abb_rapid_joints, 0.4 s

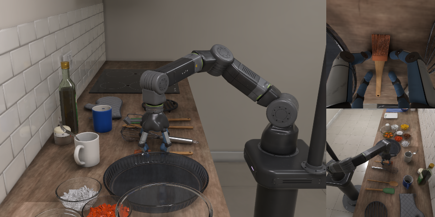R joints 24 54 76 83 128 -83 4, 530 187 15, 0 0 -100, -67 -74 0, 64, tips 0 -40 146, 40 0 147, 0 40 147, -40 0 146. Camera 516 1296 563, -1 -94 -33, -100 1 1
MoveAbsJ [24.4,54.2,76.0,82.7,127.5,-83.4,3.8], vmax, fine, tool0;
g_MoveTo 64.4;
Set_thumb [0.0,-40.2,146.5];
Set_index [39.7,0.2,146.6];
Set_middle [0.3,40.2,146.6];
Set_ring [-40.2,-0.3,146.4];

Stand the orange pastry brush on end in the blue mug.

MoveAbsJ [24.4,54.3,76.0,82.7,127.6,-83.3,3.8], vmax, fine, tool0;
g_MoveTo 38.2;
Set_thumb [0.0,-26.9,146.6];
Set_index [28.1,0.2,146.6];
Set_middle [0.3,25.8,146.7];
Set_ring [-25.9,-0.3,146.4];
